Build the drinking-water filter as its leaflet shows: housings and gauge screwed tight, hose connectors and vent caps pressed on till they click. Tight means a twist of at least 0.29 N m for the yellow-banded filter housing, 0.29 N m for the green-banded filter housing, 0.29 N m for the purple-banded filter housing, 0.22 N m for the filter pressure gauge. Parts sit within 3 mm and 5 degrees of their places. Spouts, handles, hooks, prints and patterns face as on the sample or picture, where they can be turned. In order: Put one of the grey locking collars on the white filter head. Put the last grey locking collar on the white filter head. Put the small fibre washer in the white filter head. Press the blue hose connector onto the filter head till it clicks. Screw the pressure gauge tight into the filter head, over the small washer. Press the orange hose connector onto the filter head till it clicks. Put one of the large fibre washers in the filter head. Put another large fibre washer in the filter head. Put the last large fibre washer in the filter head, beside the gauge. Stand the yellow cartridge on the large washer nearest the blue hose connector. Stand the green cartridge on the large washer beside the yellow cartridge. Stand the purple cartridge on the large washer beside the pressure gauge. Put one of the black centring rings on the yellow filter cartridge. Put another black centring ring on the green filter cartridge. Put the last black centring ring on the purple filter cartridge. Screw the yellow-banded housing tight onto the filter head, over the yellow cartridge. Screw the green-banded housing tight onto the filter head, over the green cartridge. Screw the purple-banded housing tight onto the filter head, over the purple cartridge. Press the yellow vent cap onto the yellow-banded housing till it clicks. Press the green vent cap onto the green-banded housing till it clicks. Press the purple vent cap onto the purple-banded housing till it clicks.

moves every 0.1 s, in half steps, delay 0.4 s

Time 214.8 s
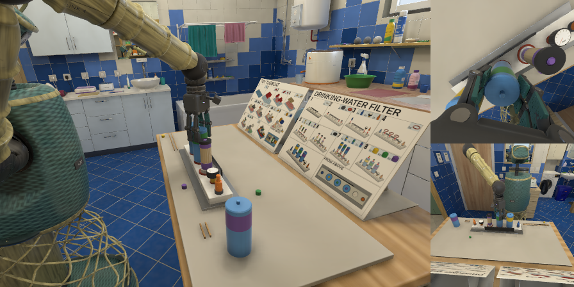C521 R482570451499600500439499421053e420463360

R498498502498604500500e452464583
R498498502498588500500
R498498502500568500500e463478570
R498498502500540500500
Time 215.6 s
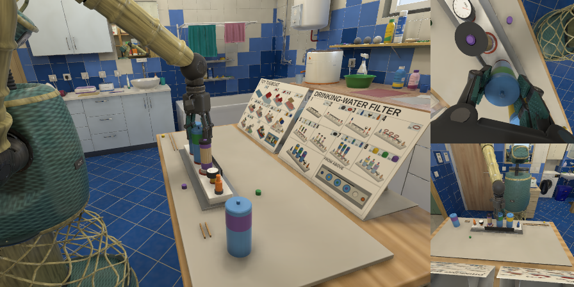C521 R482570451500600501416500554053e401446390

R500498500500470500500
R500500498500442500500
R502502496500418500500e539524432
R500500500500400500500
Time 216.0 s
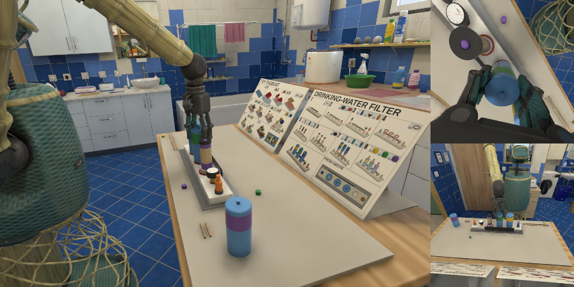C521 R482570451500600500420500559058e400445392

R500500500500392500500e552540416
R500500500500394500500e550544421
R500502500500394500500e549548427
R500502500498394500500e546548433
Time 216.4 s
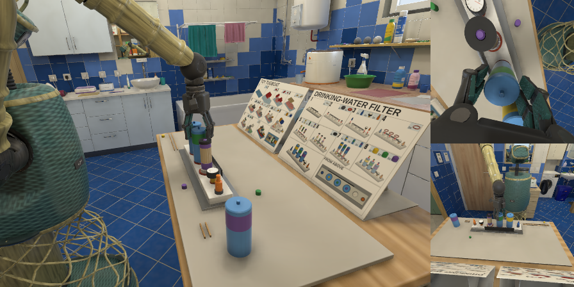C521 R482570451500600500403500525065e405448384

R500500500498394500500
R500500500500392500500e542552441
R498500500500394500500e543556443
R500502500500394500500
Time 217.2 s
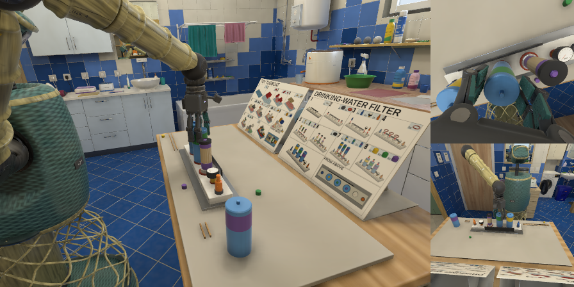C521 R482570451500600500480500402065e425468354

R498502500500394500500e529550473
R498500500500392500500e526548475
R500500500500394498500e526548479
R500500500500392498500
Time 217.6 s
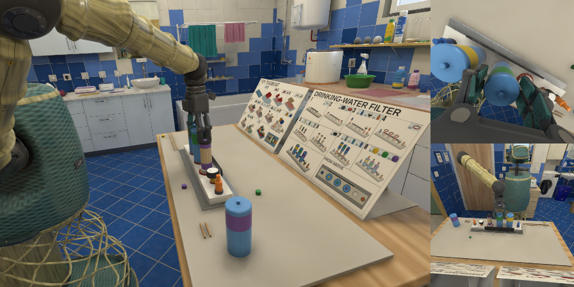C521 R482570451500600500557500418065e432479346

R500502502498392500500e523544486
R500500502498396500500
R500502500500412500500e517536488
R498500500500432500500
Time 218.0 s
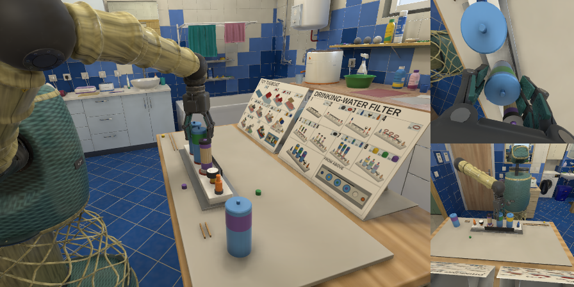C521 R482570451500600500599500484065e438490340

R498500500500462500500
hold
R500500502500498500500
hold
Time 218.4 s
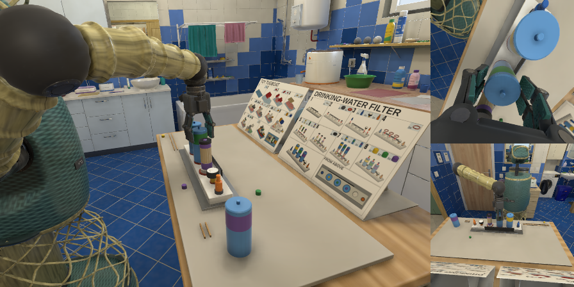C521 R482570451500600500583500556065e442498337

hold
R500498500500502500481
R498498500500506500500
R498500500500528500500e498496500
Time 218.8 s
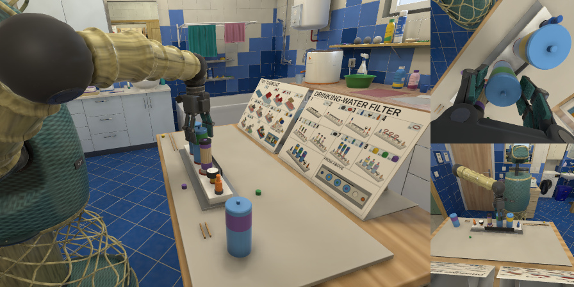C521 R482570451500600500572500569065e443500337

R498500500500558500500
R498500500500586500500e485470510
R498500500500602500500
R498500500500608500500e479456516
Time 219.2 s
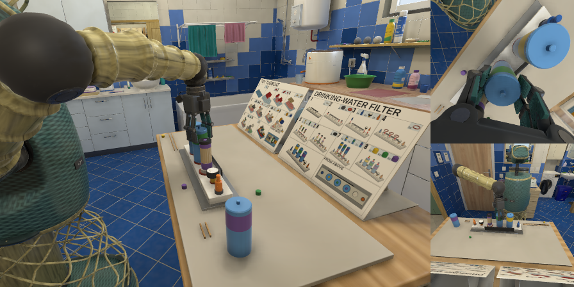C521 R482570451500600500573500568055e443500337

R500500500500610500500
R500500502500610500500e476454522
R500500502500608502500
R500500502500608502500e473452527
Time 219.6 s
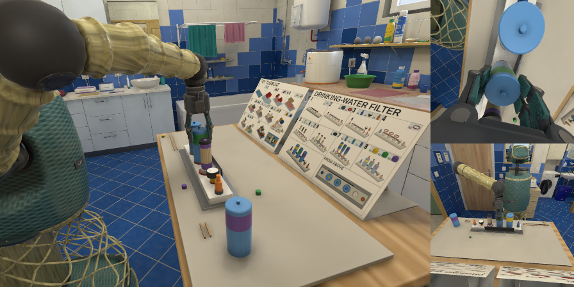C521 R482570451500600500599500517054e440494339

R500500500500610502500
R500500500500610502500e471452533
R502500500500610502500
R502500500500608500500e468450539
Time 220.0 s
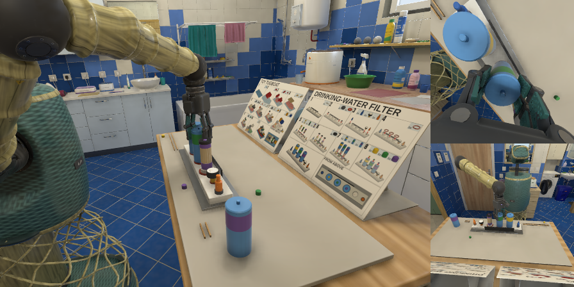C521 R482570451501600500580500440054e435484343

R502500500500608500500
R502500500500608500500e461448548
R502500500500610500500
R500500500500610500500e454448561
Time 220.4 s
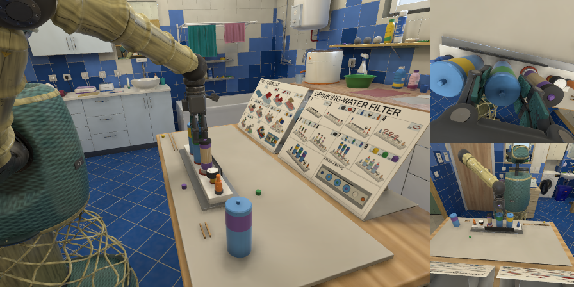C521 R482570451500600500510500401054e428473351

R500500500498608500500e454450565
R500500500498608500500e453452573
R500500498498606500500
R500498498498586500500e460466566
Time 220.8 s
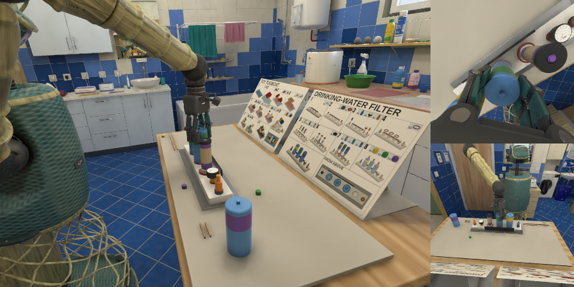C521 R482571451499600501434500424054e420462361

R500498498498564500500
R500498498498542500500
R500498498498528500500
R498498500498518500500e494494517
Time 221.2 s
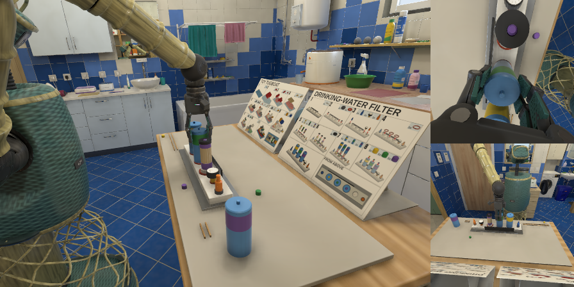C521 R482571451500600502400500495054e410452375

R498498500498514500500
R498498498498512502500
R498498498498512502500
R498498498498512502500
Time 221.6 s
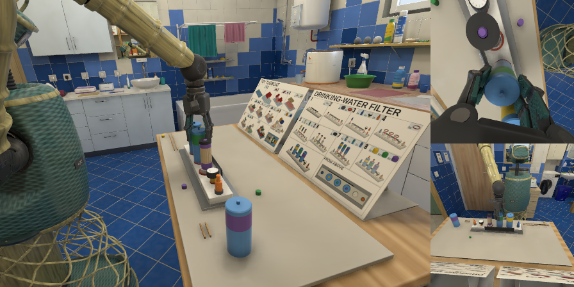C521 R482571451500600501405500531054e405448383

R498498498498512502500
R498498500498512502500
R498498500498512502500
R498498500498512502500
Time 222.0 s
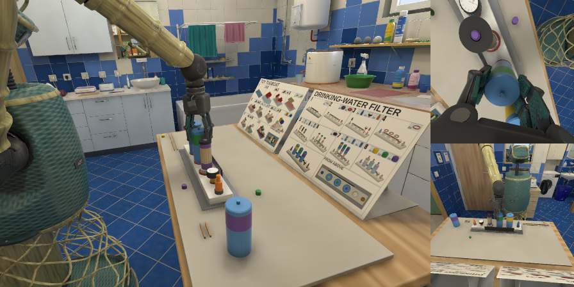C521 R482571451500600501409500541054e404447386

R498498498498512502500
R498498498498514502500
R498498498500514502500e488496523
R498498500500512502500
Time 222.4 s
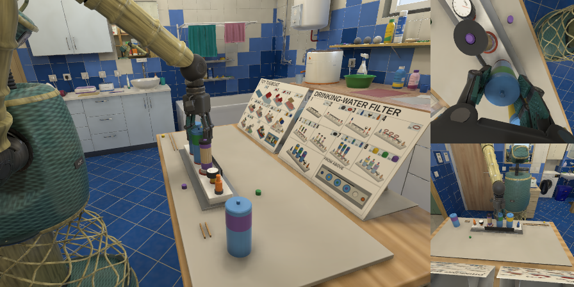C521 R482571451500600501413500550054e402446389

R498498500500512502500e485494530
R498498500500512502500
R498498500498512502500e485494532
hold
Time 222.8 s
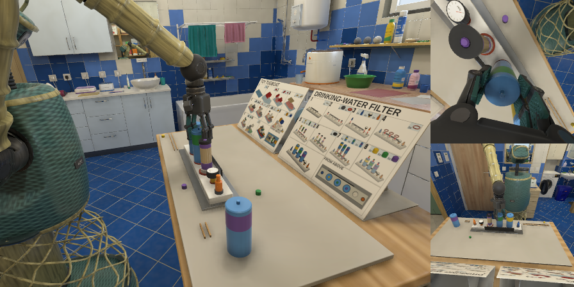C521 R483571451500600501419500559054e400445393

R498498500500506500500
R498498500500504500500
R500500500500500500500
hold
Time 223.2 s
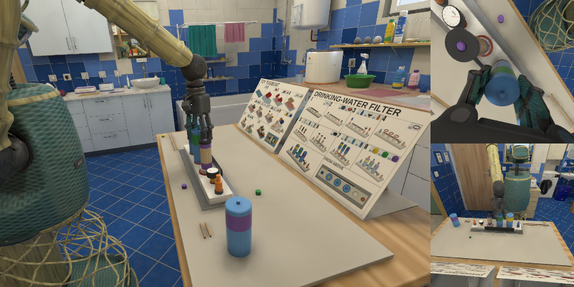C521 R483571451500600501424500565054e397444399

hold
hold
hold
R500500500500506500500
R500500500500514500500e485496530
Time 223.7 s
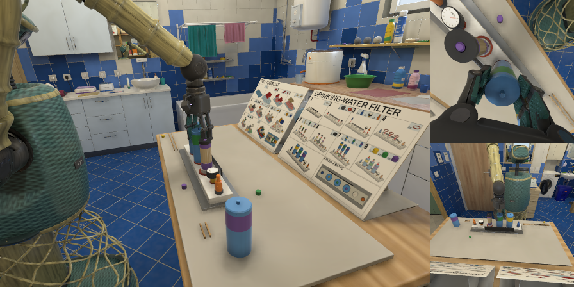C521 R483571451500600500425500566054e397444400

R498500500500524500500e475494555
R498500500500530500500e469496569
R498498500500530500500e469498569
R500498502498524500490
R500498502498516500500
hold
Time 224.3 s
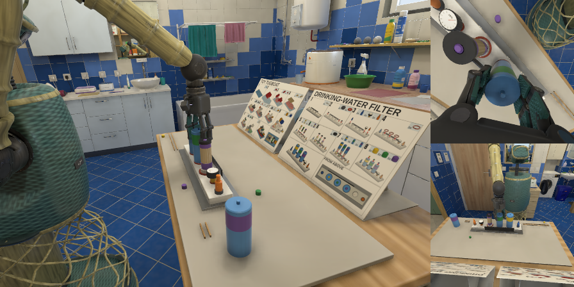C521 R483571451500600501429500570055e395444404

hold
hold
hold
R500500502500510500500
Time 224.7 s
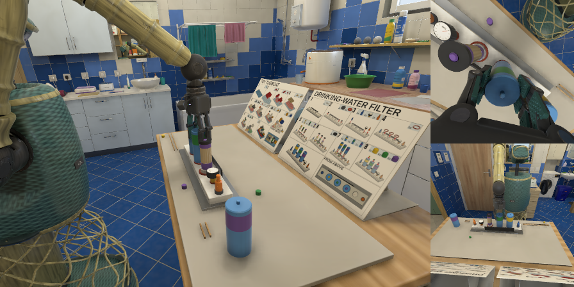C521 R482571451500600500440500580053e391444414

R500500502500514500500
R500500502500518500500
R500500502500522500500
R500500502500522498500
R500500502500520498500
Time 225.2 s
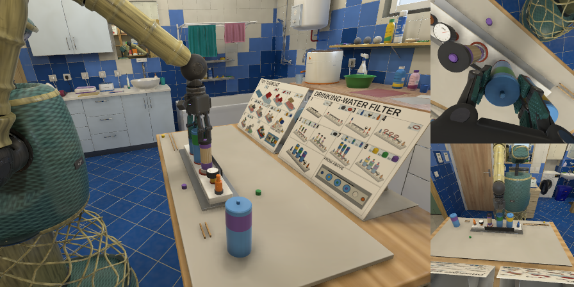C521 R482571451500600500441500581053e391444414

hold
R500500502500512500500
hold
hold
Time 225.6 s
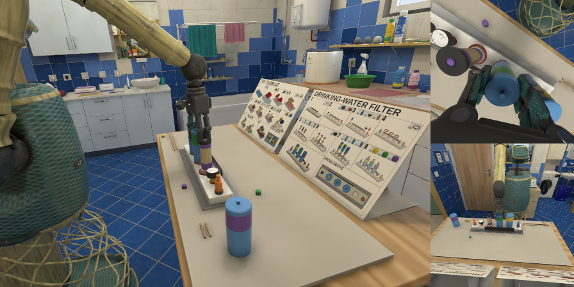C521 R482571451500600500449500586053e389444417

R500500502500510500514
hold
hold
hold
hold
